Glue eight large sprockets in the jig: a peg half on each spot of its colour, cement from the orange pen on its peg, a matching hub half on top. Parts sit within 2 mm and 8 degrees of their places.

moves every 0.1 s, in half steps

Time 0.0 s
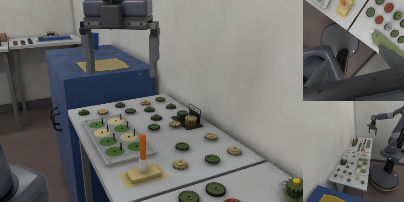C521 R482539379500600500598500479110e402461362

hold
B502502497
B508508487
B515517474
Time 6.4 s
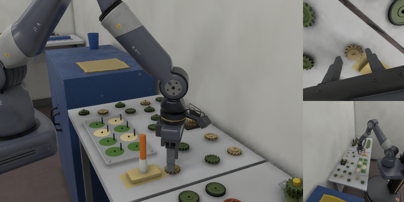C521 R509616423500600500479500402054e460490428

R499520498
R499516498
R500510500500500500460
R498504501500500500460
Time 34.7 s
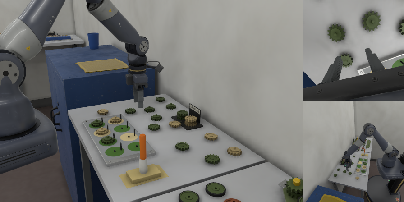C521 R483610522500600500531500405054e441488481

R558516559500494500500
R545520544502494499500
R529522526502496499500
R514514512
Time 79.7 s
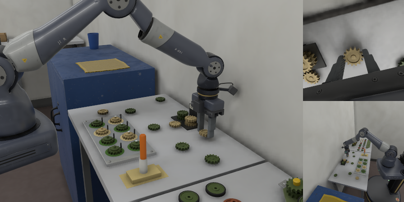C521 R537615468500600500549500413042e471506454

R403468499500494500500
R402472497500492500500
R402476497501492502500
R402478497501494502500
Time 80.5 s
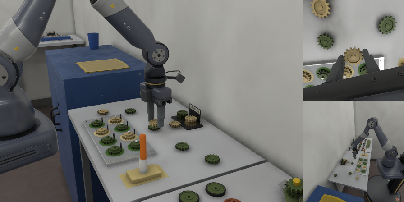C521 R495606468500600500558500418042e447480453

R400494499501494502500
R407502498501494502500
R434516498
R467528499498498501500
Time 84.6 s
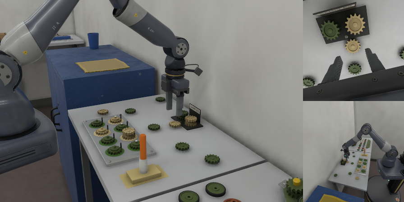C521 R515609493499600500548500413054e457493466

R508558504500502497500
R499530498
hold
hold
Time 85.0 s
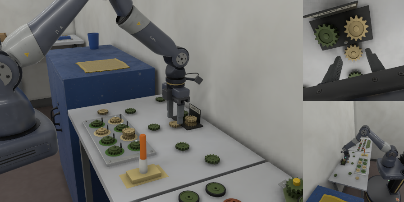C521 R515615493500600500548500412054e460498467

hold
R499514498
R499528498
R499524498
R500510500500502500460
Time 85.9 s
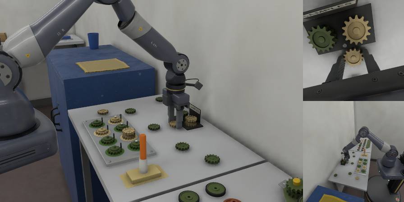C521 R516620493500600500547500412042e462501468

R499500498500500500490
R499500498500500500490
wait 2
R486484501500498500500
R468468501
R442460505500494500500
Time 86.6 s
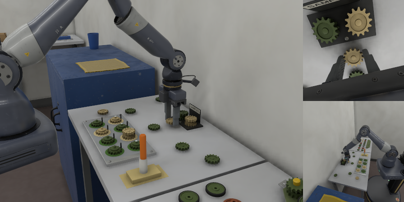C521 R511616493500600500548500412042e460497468

R421462508500492500500
R411466510500492500500
R405470509501492502500
R405474509501492502500
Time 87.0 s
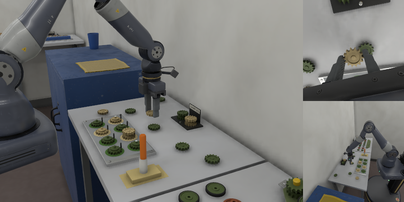C521 R492609496500600500554500416042e448486468

R405476509500492500500
R405480509500492500500
R405484509501492502500
R404492511500492503500
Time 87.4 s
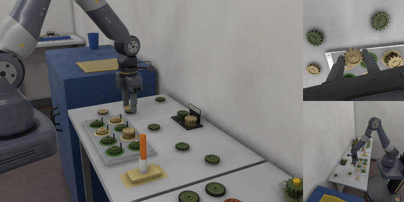C521 R472605498500600500559500419042e436478469

R410500509498492501500
R438516506500494500500
R468528501
R492522499
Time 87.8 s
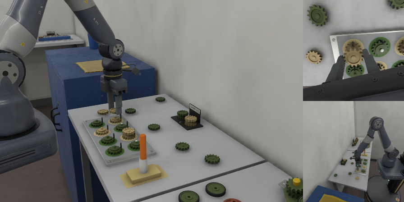C521 R460610499500600500562500421042e431476472

R499508498
hold
hold
R500506500
R500514500
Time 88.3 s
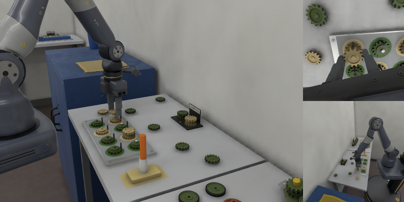C521 R460610500500600500562500421042e432477473

R500518500
R502516499
R502510499
R499506498
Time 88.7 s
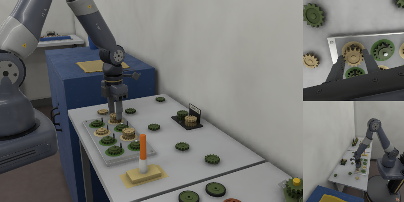C521 R461614500500600500562500421042e434479475

R499504498
R499502498500500500512
hold
hold
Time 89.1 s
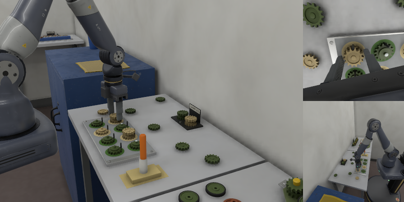C521 R460615500500600500561500421052e434480475

hold
hold
hold
R500478500
R504456505
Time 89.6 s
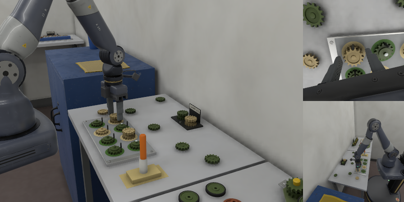C521 R461613500500600500561500421054e434479474

R519446526
R537448550500498500500
R549460568
R554476574500496500500
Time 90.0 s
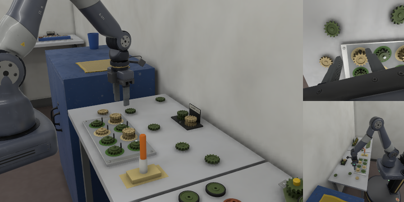C521 R467602509500600500562500422054e431477473

R557490575
R559498578500498500500
R558504579500498500500
R555506579502496499500
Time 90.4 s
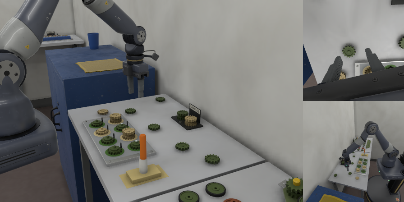C521 R480601526500600499564500423054e437486482

R557510578
R557514575502498499500
R557518578
R557520578500496500500
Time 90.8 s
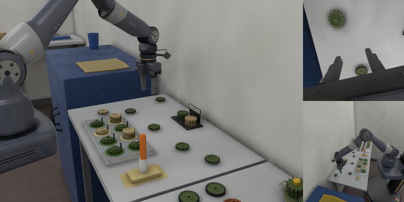C521 R492604544500600499565500424054e444500492

R554524574
R551530570502498499500
R535536549
R516538523
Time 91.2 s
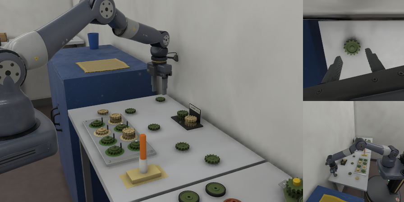C521 R502610557500600499567499425054e451519500

R506522505
hold
hold
hold
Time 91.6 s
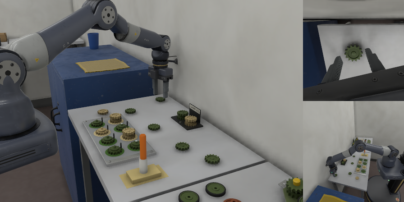C521 R503614559500600499567500425054e451522501

hold
hold
R498496497
hold
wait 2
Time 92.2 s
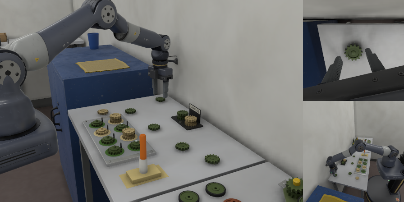C521 R503614558500600500567500425054e451522501

R502514499
R502528499
R500526497500498500500
R499512498500498500460
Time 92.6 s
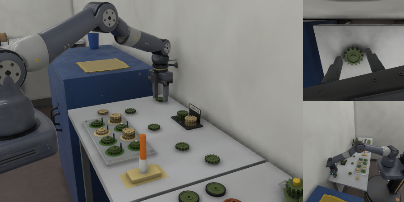C521 R503619558500600499567500426054e452525501

R499504498500500500460
R499504498500500500460
R500502497502500499460
R500502497502500499490
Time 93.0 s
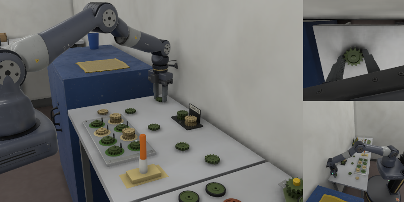C521 R503619559500600500567500426042e452525501

R500502497500500500490
R499502498500500500490
hold
hold
R491488481
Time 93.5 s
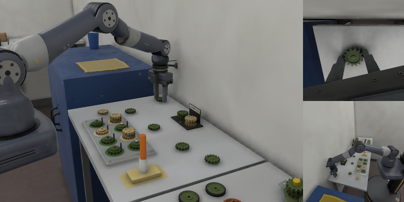C521 R503619559500600500567500426042e452525501

R483474463
R474462440501502502500
R462466421
R457470410500502500500
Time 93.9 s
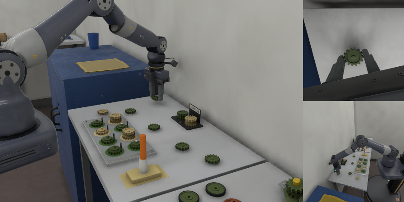C521 R498613547500600500566500425042e449509495

R457476407500504500500
R456478406
R456480406498502501500
R456482406
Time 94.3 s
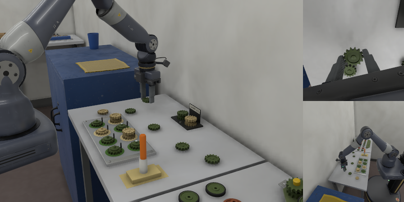C521 R489609527500600501565500424042e444492484

R456484409498502501500
R456486409498504501500
R457486407
R456488406500502500500
